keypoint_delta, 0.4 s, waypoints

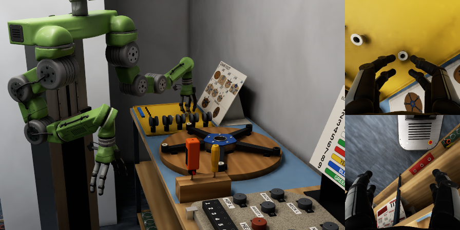R -239 729 1416, 0 100 0, 48 0 88, 126, tips 18 -74 147, 18 74 147, -18 74 147, -18 -74 147. L 84 737 2289, 6 100 -3, 53 0 85, 30, tips 18 23 147, 18 -23 147, -18 -23 147, -18 22 147. Base. Camera 782, 0 32 95, 100 1 0

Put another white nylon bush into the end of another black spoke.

R500500500 L500506500497500496502500504t500500500i500500500m500500500r500500500 B500500500
